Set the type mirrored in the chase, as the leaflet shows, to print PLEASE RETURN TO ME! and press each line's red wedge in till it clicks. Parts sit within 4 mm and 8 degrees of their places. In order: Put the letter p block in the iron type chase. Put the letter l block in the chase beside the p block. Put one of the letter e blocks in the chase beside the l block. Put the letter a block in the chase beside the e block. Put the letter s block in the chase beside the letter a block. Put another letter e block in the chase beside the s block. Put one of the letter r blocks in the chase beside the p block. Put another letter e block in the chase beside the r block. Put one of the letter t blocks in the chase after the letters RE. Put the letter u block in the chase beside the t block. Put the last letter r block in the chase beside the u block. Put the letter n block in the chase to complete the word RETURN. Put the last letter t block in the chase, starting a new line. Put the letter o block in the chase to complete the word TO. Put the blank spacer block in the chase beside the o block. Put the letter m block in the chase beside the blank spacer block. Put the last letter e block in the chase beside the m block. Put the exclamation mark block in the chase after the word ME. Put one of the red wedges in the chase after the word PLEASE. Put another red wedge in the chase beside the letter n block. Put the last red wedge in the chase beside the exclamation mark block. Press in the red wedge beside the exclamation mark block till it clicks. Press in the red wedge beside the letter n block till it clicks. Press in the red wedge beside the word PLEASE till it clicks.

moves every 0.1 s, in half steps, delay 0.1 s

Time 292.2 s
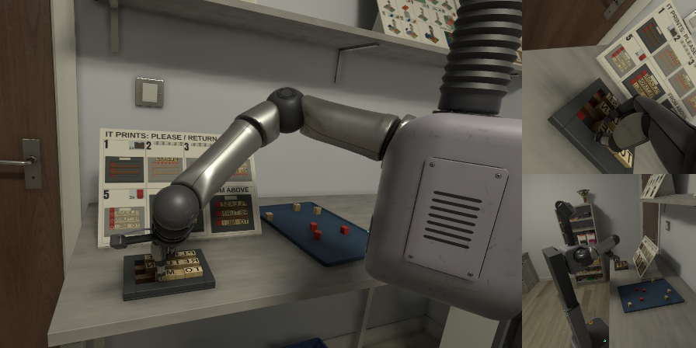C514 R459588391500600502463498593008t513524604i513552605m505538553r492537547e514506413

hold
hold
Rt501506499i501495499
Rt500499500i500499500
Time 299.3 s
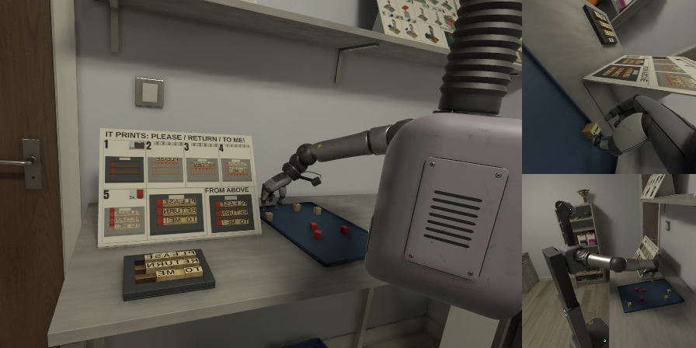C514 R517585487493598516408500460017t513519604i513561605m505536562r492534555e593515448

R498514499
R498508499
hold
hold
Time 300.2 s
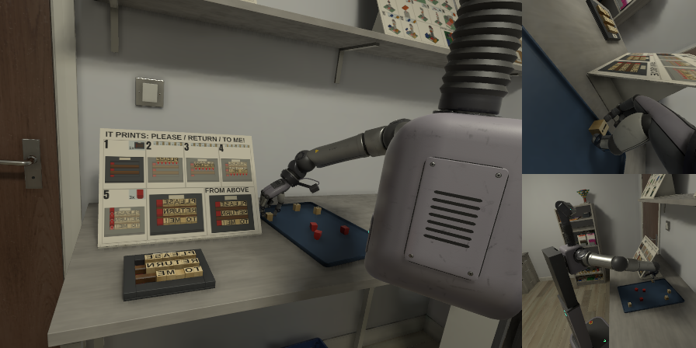C514 R516588487493598516408500460012t513521604i513557605m505536562r492534555e592515449

Rt500504500i500495500
Ri500495500
Rt500501500i500497499
Rt500505499i501494498m500500499r500500499
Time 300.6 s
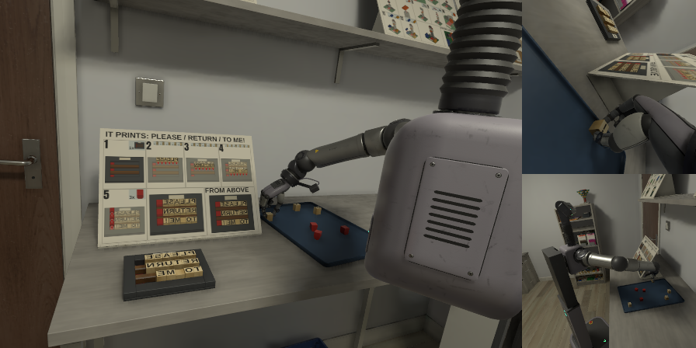C514 R516588487493598516408500460009t513523605i513553606m505536562r492534555e592515449

Rt501509497i502490496m500500497r500500497
Rt501512497i502489497
R501496498m500500497
R501488498m500500497r500500498
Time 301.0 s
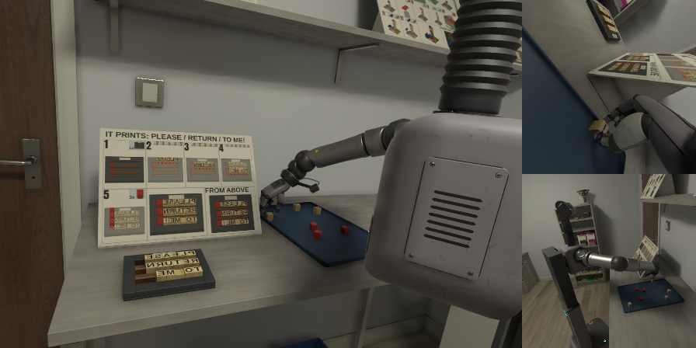C514 R516588487493598516408500460007t513524604i513552605m505537560r492534553e592515449

R499478497r500500498
R499466497i501489496m500500497r500500498
R503456495500498500500
R521458486499478497500m500500497r500500498
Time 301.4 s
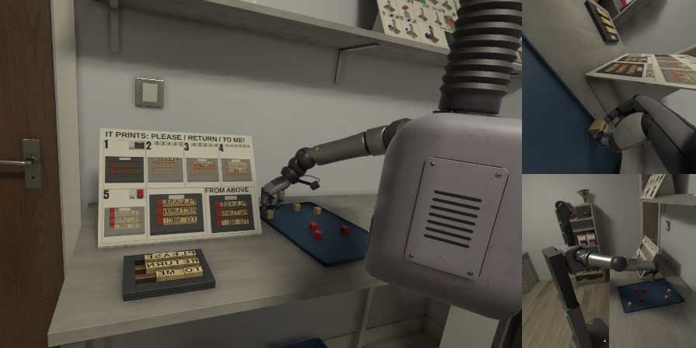C514 R516585487493598516408500460007t513524604i513552605m506537557r492534551e594514448

R539464474498454495500
R557474462498432492500
R560480455498420492500m500501498r500501498
R559486450499414490500
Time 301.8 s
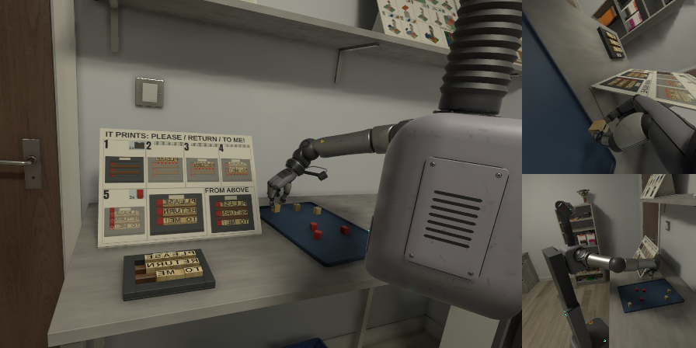C514 R524579482492599513424502435007t513524604i513552605m506537554r492534549e597515447

R553488449499410490500
R545490447500410491500
R538490446499410493500r500501499
R530492444499410493500
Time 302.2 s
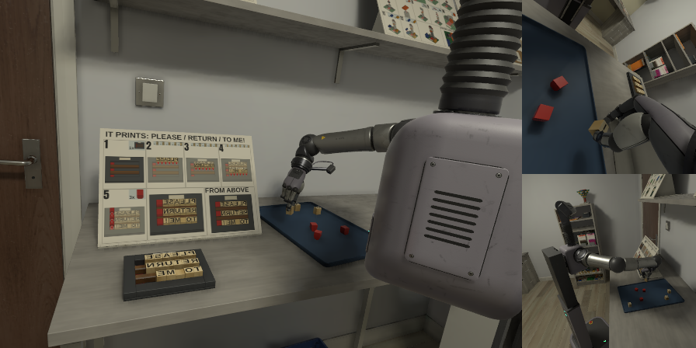C514 R533577474491599509468505406008t513524604i513552605m506538553r492535547e596514448

R523492444501410494500e483498507
R514492444501410494500
R508494443500410496500
R497494442500410496500
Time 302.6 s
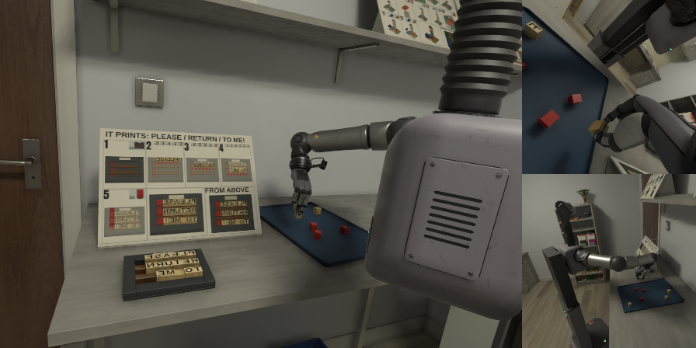C514 R537576463491599504529506405008t513524604i513552605m506538553r492536547e593513448

R491494441499410497500
R482494440499412497500
R476494439499412497500
R468496437499412497500
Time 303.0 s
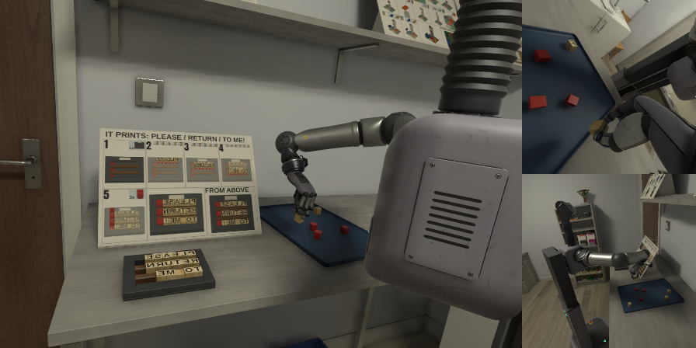C514 R535575454491600499570506429008t513524604i513552605m506538553r492536547e586509449

R462496436497412496500
R456496435497412496500
R448496436497412496500
R440498434497412496500
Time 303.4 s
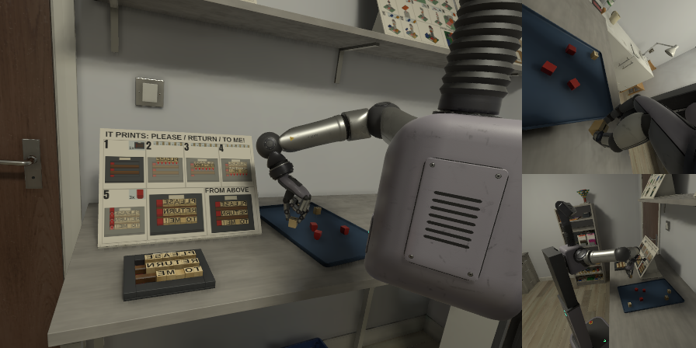C514 R527574441496600494599503483008t513524604i513552605m506538553r492536547e573504449

R434498433498412495500
R427498429498412495500
R421498428498412495500e384470458
R415500427501412494500
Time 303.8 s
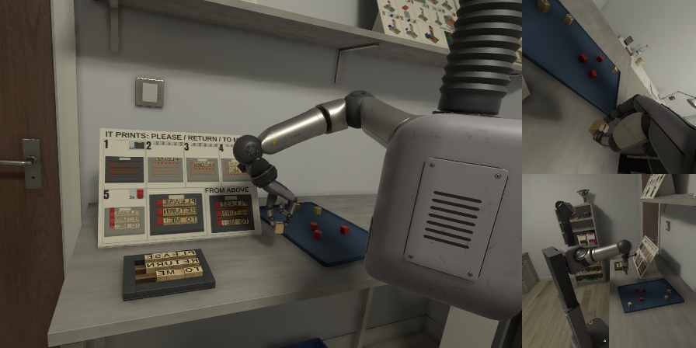C514 R516574431503600493595500531008t513524604i513552605m506538553r492536547e553499445

R409500424501412494500
R401502422502414492500t501512496i502490497e386482425
R395502421502414492500e391480412
R389502420504412493500
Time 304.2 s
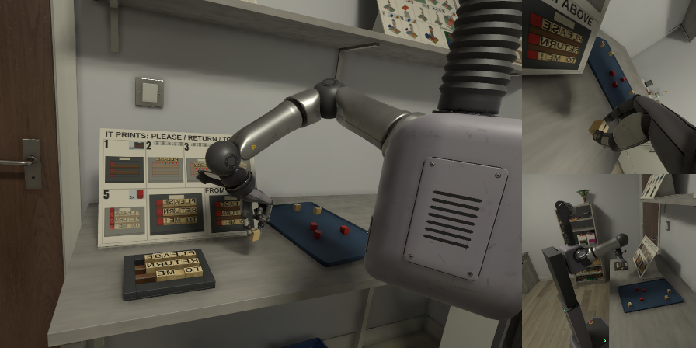C514 R500575418511599497565495575008t513524604i513552605m506538553r492536547e533496432

R386504416507412492500
R381506413508412493500
R377508413510414494500
R377510416509418496500
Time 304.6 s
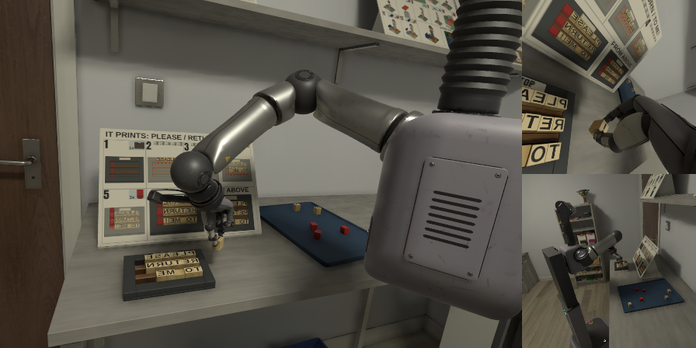C514 R477576402515598510510489599007t513525604i514552605m506538553r492536547e517497414

R383512423508424498500
R399518434508436498500
R421520448507448499500e473534449
R451518469504468500500e484528471
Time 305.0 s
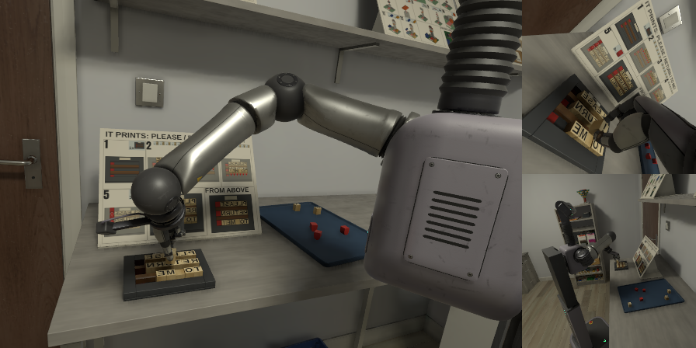C514 R458579390512597521469484594007t513525604i514552605m506538553r492536547e510501401

R475510487501484503500e492516489
Re499506502
R498500499
hold
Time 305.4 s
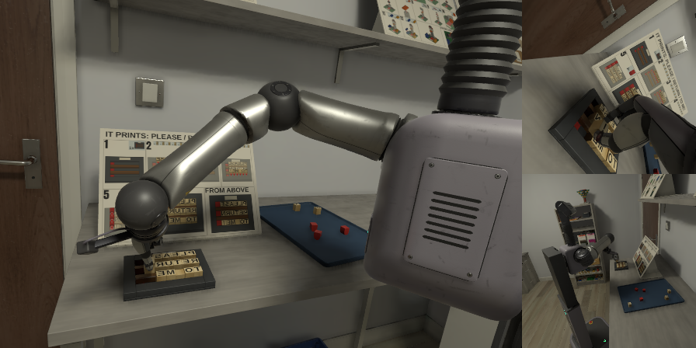C514 R455581388510597522462483591007t513525604i514552605m506538553r492536547e509504399

R500498500502500501500
hold
hold
hold
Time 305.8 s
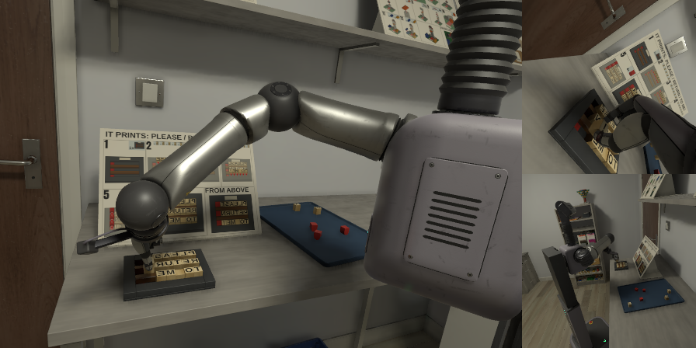C514 R454581388509597523462483591007t513525604i514552605m506538553r492536547e509504399

R503500499
hold
R502508501504502500500
R502516501508506498500
R501520498
R501520498
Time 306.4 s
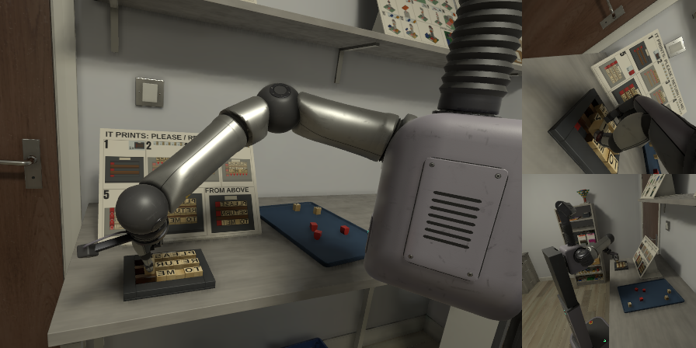C514 R455583388511596525464480591007t513525604i514552605m506538553r492536547e508506397

R501516498502500501500
R503512499
R504510497496500498500
R504508497492500498500
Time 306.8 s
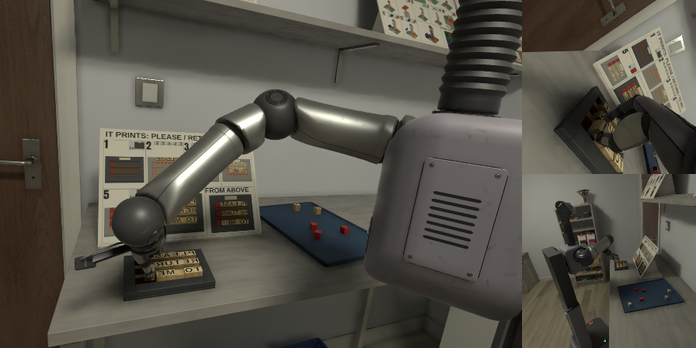C514 R455586388511596526464480591007t513525604i514552605m506538553r492536547e508508397

R501510503485500494500
R501512507478500490500
R501512507478500490500
R501510507483500493500
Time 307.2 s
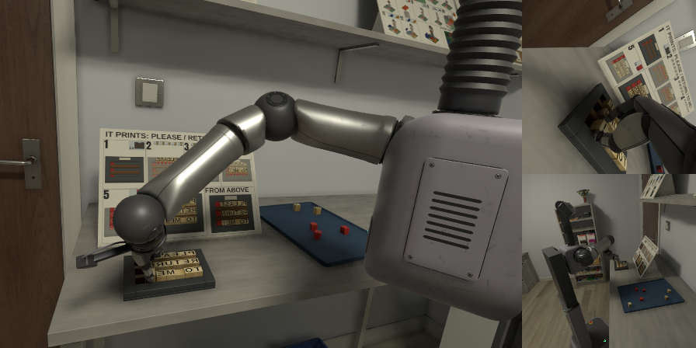C514 R455588389515597516464490593007t513525604i514552605m506538553r492536547e509509401

R503506504490500497500
R502502501
hold
hold
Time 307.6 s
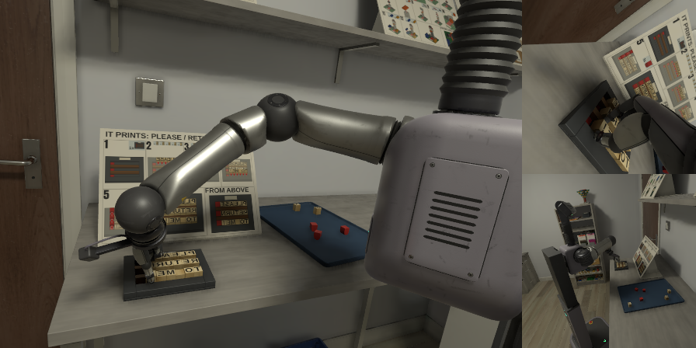C514 R455588389517598510464496593007t513525604i514552605m506538553r492536547e509509402

Rt501505499i501494499
Rt501500500i500499500
Rt500498500i500501500
Rt500497500i500502499
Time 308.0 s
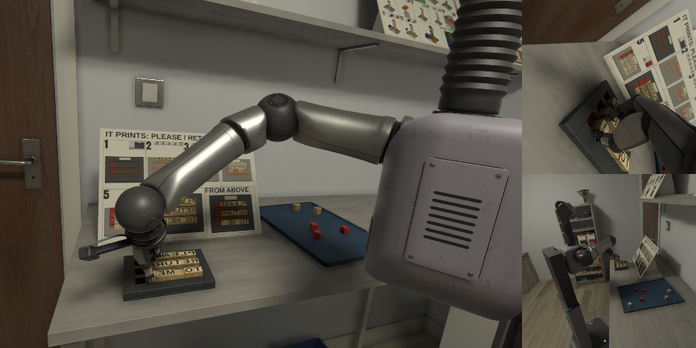C514 R455588389517598510464497593008t513525604i514554606m506538553r492536547e509509403

Rt500496500i500503499
Rt500496500
Rt500496500i500503500
R502500496t501496501
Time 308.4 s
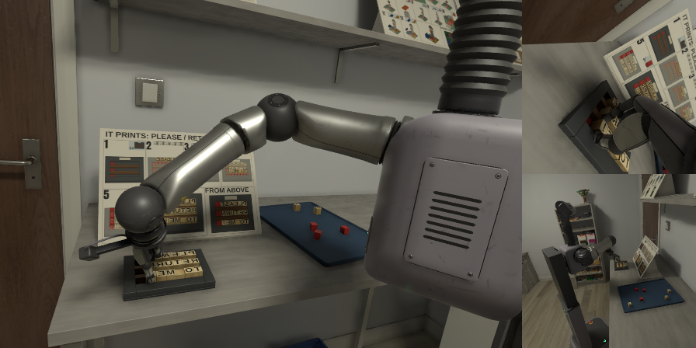C514 R455588389517598510464497593012t513522603i514555605m506538553r492536547e509509402

Rt501496501i500503501
R502500496
R502498496t501496501
R502494496i500502500
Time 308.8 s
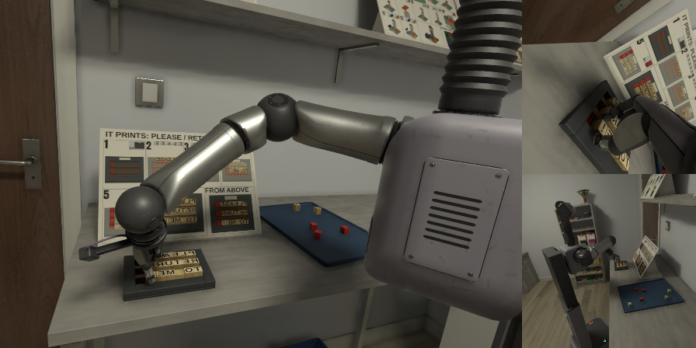C514 R455588389517598510464496593014t513520604i514557606m506538553r492536547e509509402

R501486498
R501474498t500499500m500500501r500500501
R509466514500490500500t499502500m500499504r500499504
R519464540501470503500i499500500m500500505
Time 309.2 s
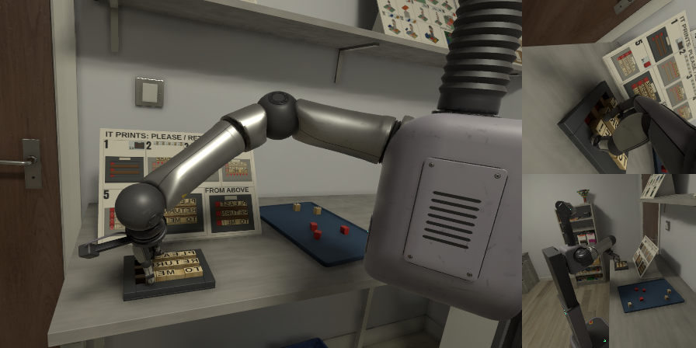C514 R455586389517598511463496593018t514517605i514559605m506538553r492536547e510506403

R534468571500448504500m500500505r500499504
R548474592499432506500m500500505r500499505
R562478600497422505500m500499504
R573482601495418504500r500499504
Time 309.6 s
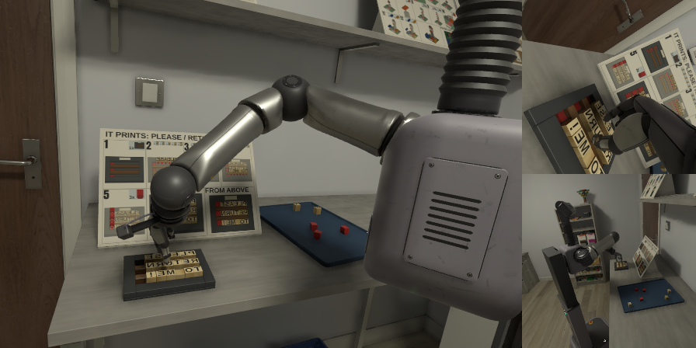C514 R461581402510598515436495577016t513519605i513559605m506537560r492534553e523495421

R582484597494416503500e655468622
R588486593494416503500m500500501e675484610
R591488588494420503500e681494586
R591490579495424502500e670492556
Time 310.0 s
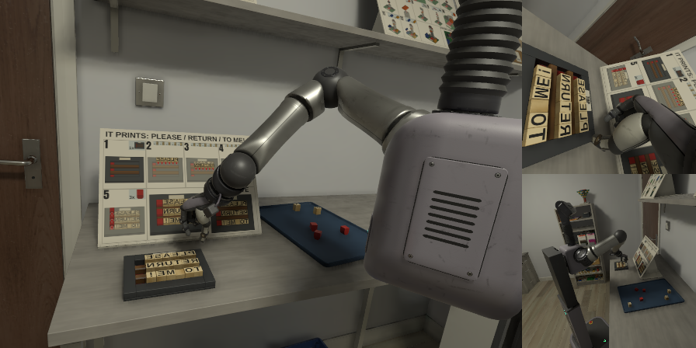C514 R475578420500599514406495535015t513519605i513559605m506536561r492534556e552490441

R586490567494432499500e641482526
R579492556494438499500e598458496
R574492549494444499500
R569492549496450500500
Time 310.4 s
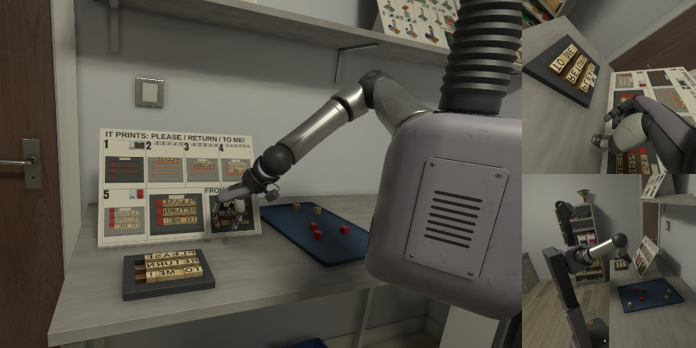C514 R490577432495599509400495494016t513519605i513559605m506536562r492534556e572485442

R573490551496452498500
R579492552497450496500
R595492556497444496500
R613494561497436494500
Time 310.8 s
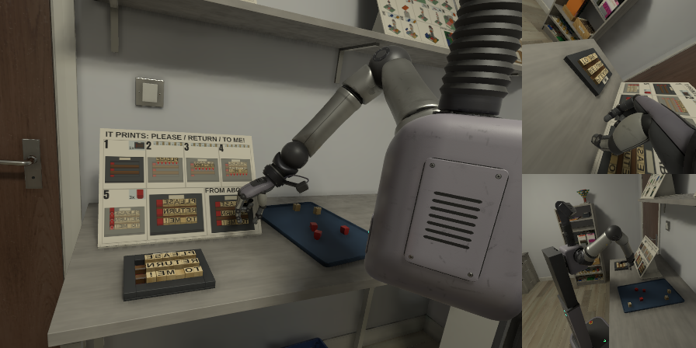C514 R503576441492600505407495464016t513519605i513559605m506536562r492534556e570474435

R631494564496432491500e497494496
R643496564497428489500e502504505
R643498559499430490500e508512511
R637500554500436491500e513518514
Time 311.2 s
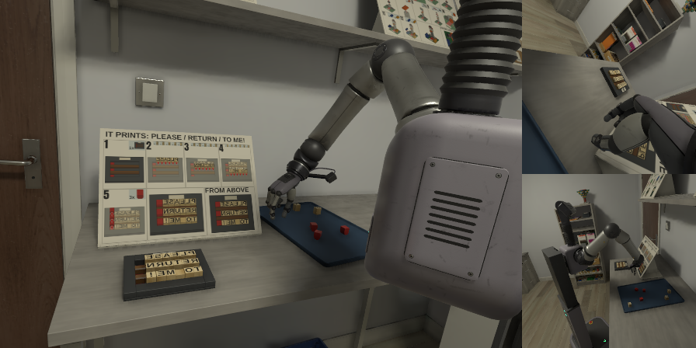C514 R527575452494600500430496429016t513519605i513559605m506536562r492534556e572474435

R621504545500446491500
R601506536502456492500
R572508523502468492500
R539508512
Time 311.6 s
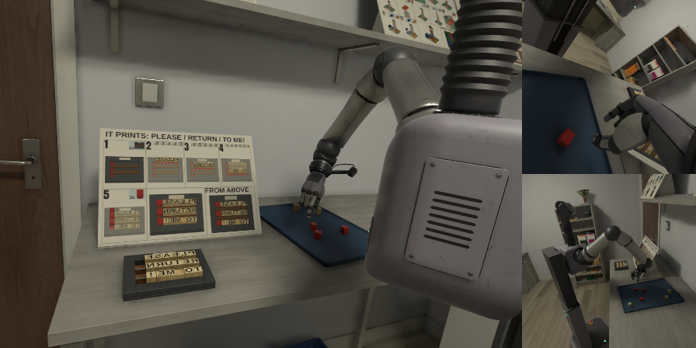C514 R549575460499600500457499410016t513519605i513559605m506536562r492534556e575477438

R516504504502492496500
hold
hold
hold
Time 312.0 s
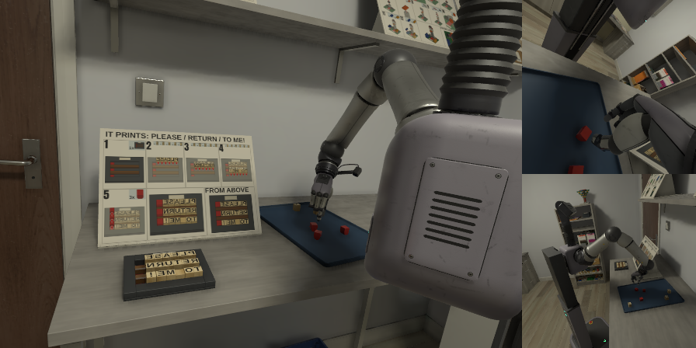C514 R551576461500600500461500408016t513519605i513559605m506536562r492534556e575477438

R498500499500500500500
hold
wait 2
R501520498500502500500t500499500i500501500
R501540498500506500500
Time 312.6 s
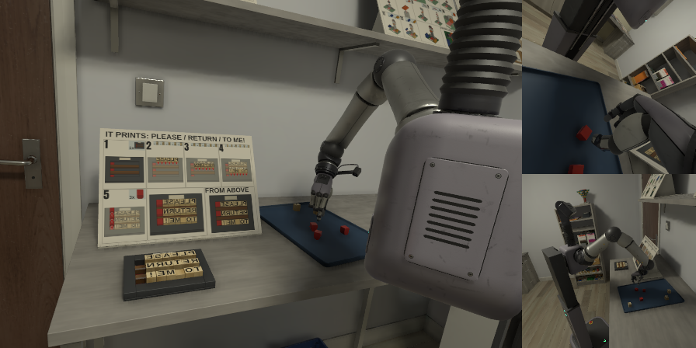C514 R551576461500600500461500408016t513519605i513559605m506536562r492534556e575478438

R501554498
R500552500
R501540498
R501528498
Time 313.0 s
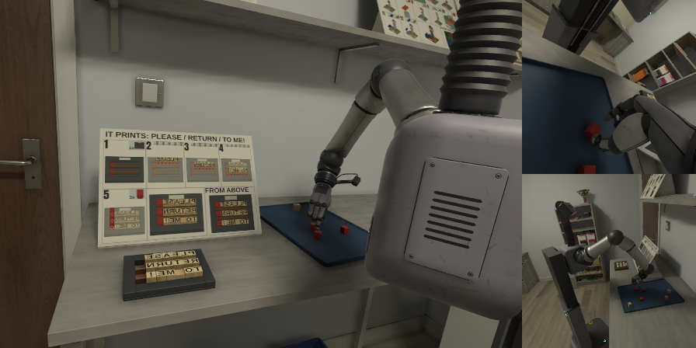C514 R551586461500600500458500409017t513518605i513560605m506536562r492534556e575484442

R499516497
R499508497
hold
hold
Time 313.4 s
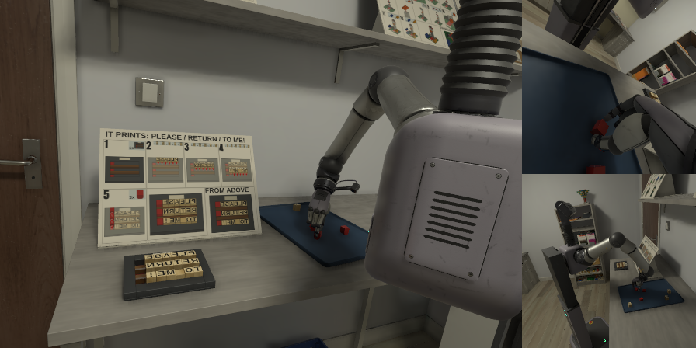C514 R551589461500600500458500409017t513518605i513560605m506536562r492534556e575486443

R499500497
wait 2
Rt500506500i500494500
hold
Ri500494500
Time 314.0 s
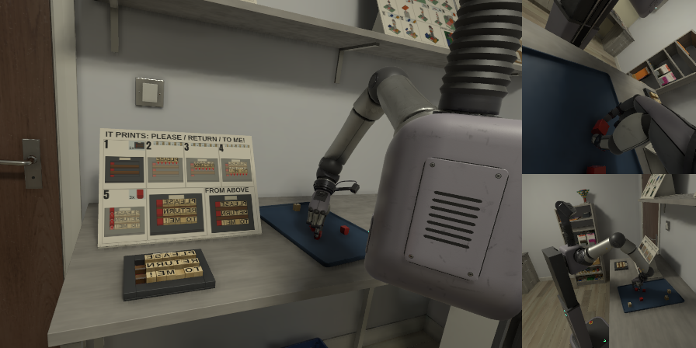C514 R551589461500600500458500409010t513523605i513555606m506536562r492534556e575486443

Rt500505500i501494500
Rt500505500i501494500
Rt500502499i500496499
Rt501506498i501493497m500500499r500500499
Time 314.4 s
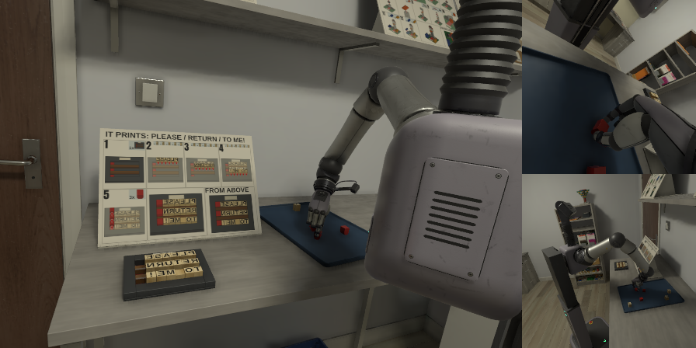C514 R551589461500600500458500409008t513524605i513554606m506536562r492534556e575486443

Rt501511496i502489496m500500497r500500497
R501494498t501512496
R501484498t501512497i501489497m500500497
R499470497m500500497r500500498
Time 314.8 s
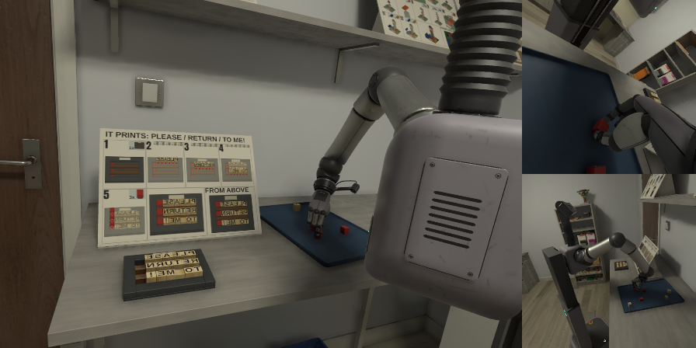C514 R551588461500600500458500409007t513525604i514553605m506536559r492534553e575485443

R499458497r500500498e494472485
R483456484500510500500m500500497r500500498
R455458462501526498500
R421466439503546499500m500500497r500500498
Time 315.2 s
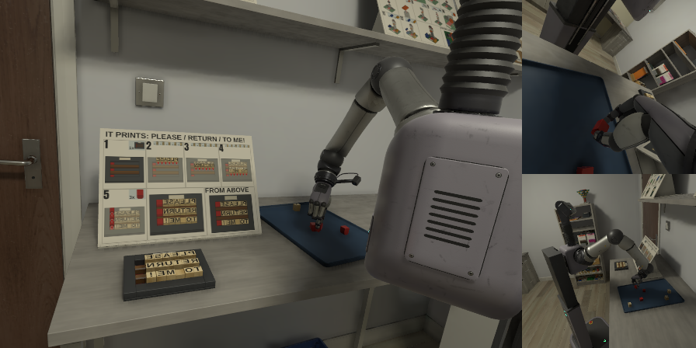C514 R547580457500600501450501413007t513525604i513553605m506537555r492534551e574479439

R397474426503562499500
R381482422503572499500e484458466
R371486423503576499500m500501499r500501498e478466470
R367490426502578496500
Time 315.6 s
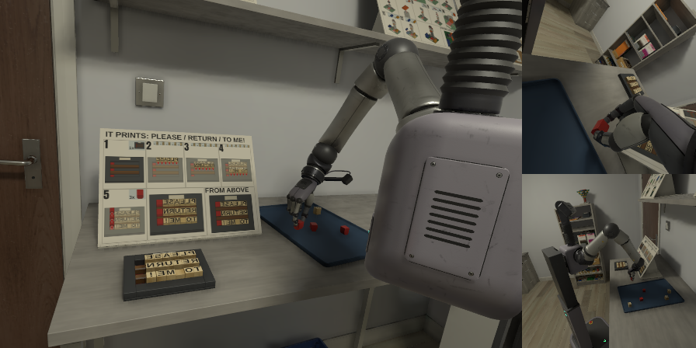C514 R529577446501600502422502438007t513525604i513553606m506537554r492534549e571471433

R365492429502578496500
R371494435502578496500
R377494441502574496500r500501499
R383496443502572496500
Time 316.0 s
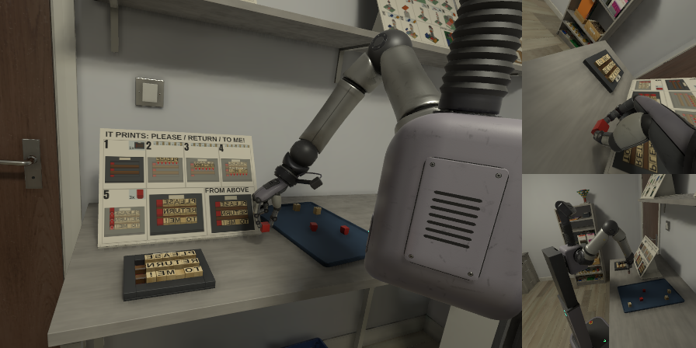C514 R506577434506600502402506480007t513525604i513553606m506538553r492535548e566470432

R385496447500570496500
R384496449500572496500
R382496450500576496500e410540499
R377498445497578496500
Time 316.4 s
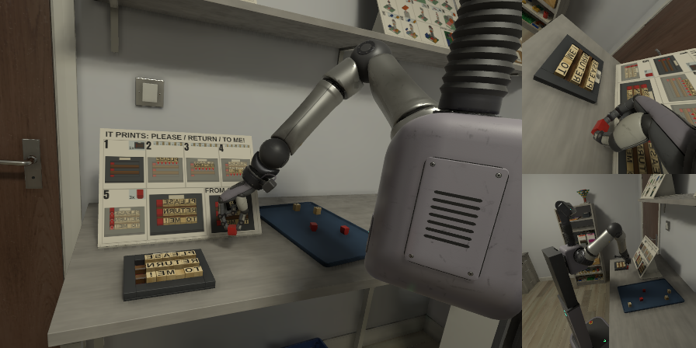C514 R486576426510599499403510524007t513525604i513553606m506538553r492536547e554476434

R375500441497580496500
R375504437496578498500
R379506434495578497500
R388508435495574497500
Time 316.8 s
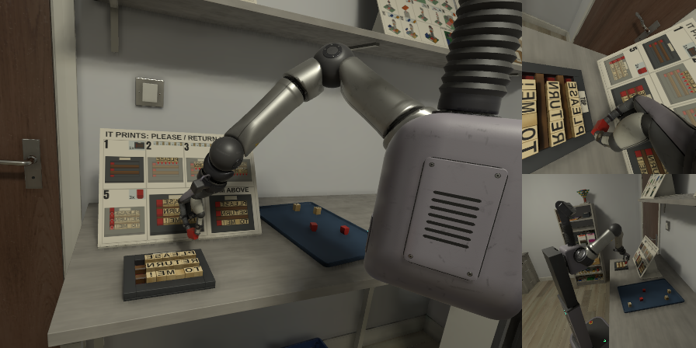C514 R464577415510599492426513566007t513525604i513553606m506538553r492536547e532482423

R397510438495568497500
R415514447496556498500
R432516457496544500500
R454514471497530501500
